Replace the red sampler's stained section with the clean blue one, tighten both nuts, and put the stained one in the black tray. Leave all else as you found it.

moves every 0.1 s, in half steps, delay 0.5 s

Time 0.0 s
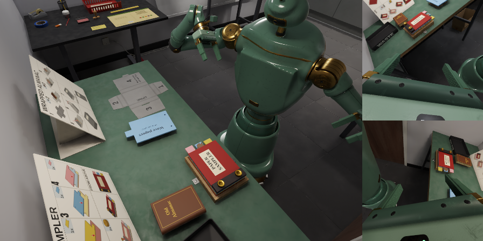C548 R533632460535562430437460434110e489655538 L632646367420560494524541588110e702676395

hold
B501500501
B504499503
R500500500 L500500500 B507497505
B511496507
B515495510
B518494513
B520493515
B523493517
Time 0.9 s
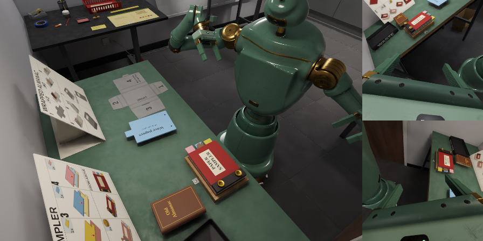C548 R532632459536562430437460433110e489655537 L633646367420560493523541588110e702676395

B526492518
B529491520
B530490521
B530490522
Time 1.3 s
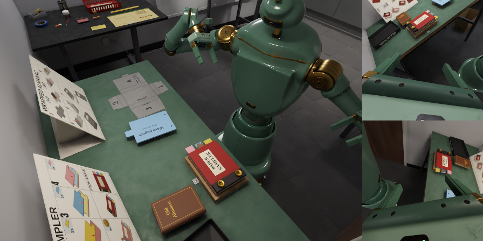C548 R527633453538562431440460431110e482655530 L630646364421560491521541589110e700676395

B531490522
B531490522
B531491521
B530491521
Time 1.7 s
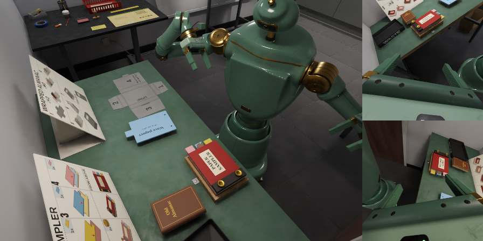C548 R519633442542562433443460428110e471655517 L627646358421560486516541590110e695676393

B528491520
B527491519
B525492517
B522493516
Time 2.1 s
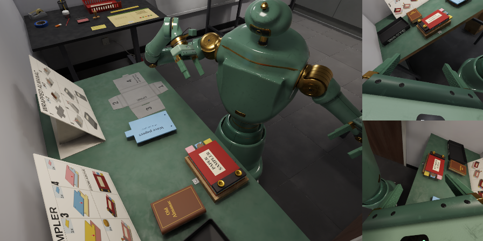C548 R512632430545562436448460425110e458655501 L625646353422560482511541591110e690676392

B519494514
B516495511
B513496509
B509497506
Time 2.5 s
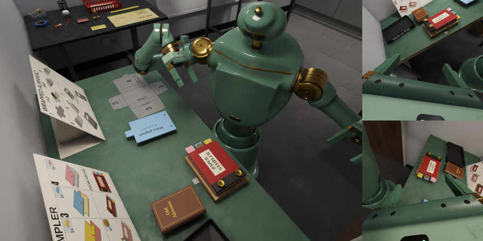C548 R505632417549562438452460422110e447655484 L622646347423560477505541591110e685676389

B505498504
hold
hold
hold
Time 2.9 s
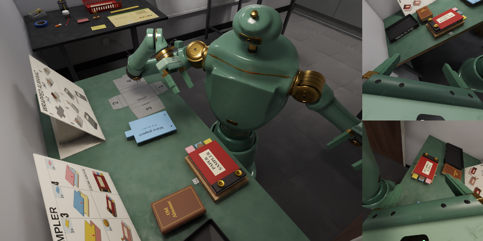C548 R501633407552562441456460420110e440655473 L621646342425560474501541591110e682676388

R485500508503500508500 L482504482502498498460
R466500514506502517500 L463508461504498497460
R447500521509504523500 L445512444507496495460
R436500526510504528500 L434516435509494493468
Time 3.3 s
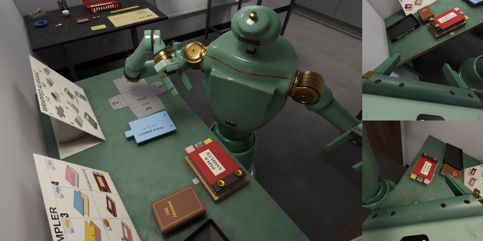C548 R500632405553561441457460419110e438655469 L621646342425560473500541591110e681676387

R430498529510504532500 L422520435511492489500
R432498527510504532500 L419522443514490488500e498426441
R445500523509504527500 L433520459511490489500e494428451
R459500517508504519500 L449516475509490491500e502430470
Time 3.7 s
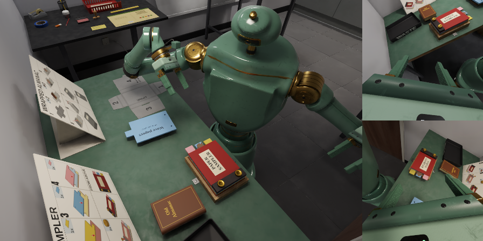C548 R496633407548566442459459419110e437652472 L617647338426562474500539592070e681674384

R468498516506502517500 L458514482509492493500e497436473
R468496516506502517500 L460514485509492493500e484460468
R462498515506504519500 L453520486511490489500e456502448
R453498518507504521500 L439524490514488486500e428524430
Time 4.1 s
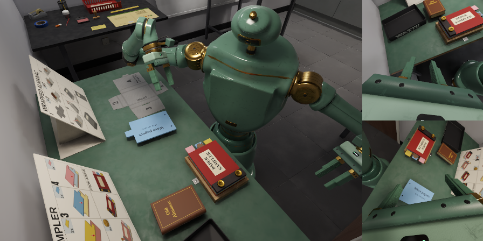C548 R481632413529579447466456417110e436641483 L599652323433571477498530595038e680661372

R447498521509504523500 L428526495516486484500e413520426
R440496524510504528500 L425524504519484480500
R440496526510504530500 L424526514519482476500
R451498522507504523500 L426526523517480476500
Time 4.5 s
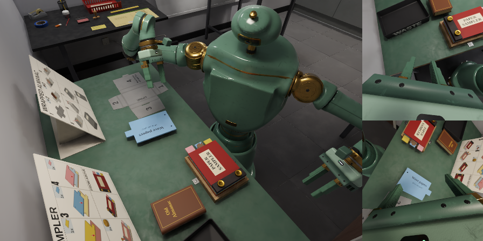C548 R473632416518585450470456415110e437636487 L590655320440577478494523597038e679648366

R463498517506502517500 L431524531517478476500
R481498510 L438520540517478476500
R494498503501500504500 L443518547515478476500
L449514552516478474500e423462476
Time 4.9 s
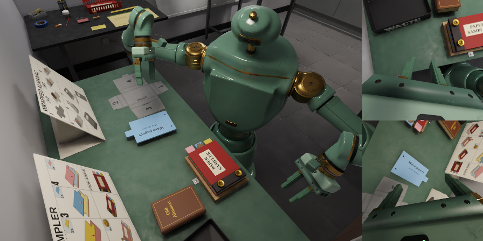C548 R463632420503589455475457413110e437632491 L577661319450585483487512598038e662652351

L454512557516478474500e428452480
L460508561513478476500e429452487
L464506562511478477500e433458491
L471504551509484481500e442470496
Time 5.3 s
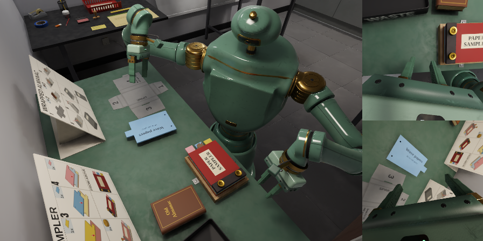C548 R455631423491591458479457412110e438631494 L562666325469594489473503596038e642649341

L481504536508488487500
L491500519505494493500
hold
hold
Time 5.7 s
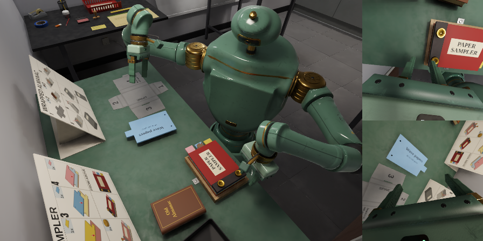C548 R455632423490591459479458412110e438630494 L551669338491600496455500589038e626640337

hold
hold
hold
hold
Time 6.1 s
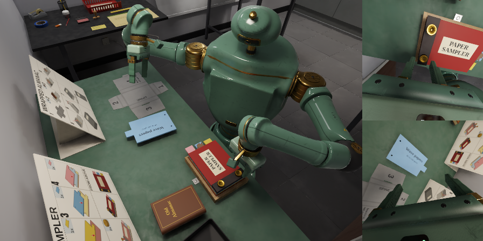C548 R455632423490591459479458412110e438630494 L548670345501600500449500586038e617636336

L499506504500520502500
L499512506500544502500
L501514504500564500500
L501512504500576500500
L499512506500582502500
L499512506500584502500
L501512504500584502500e504496501
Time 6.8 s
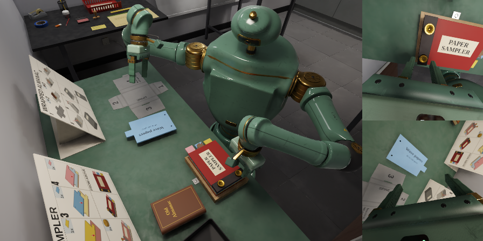C548 R455632423491591459479458412110e438630494 L548671345500600500458500591038e617636336

L501512504502582502500
L501508504502582500500
L500500502500584500500
L500498502500584500500
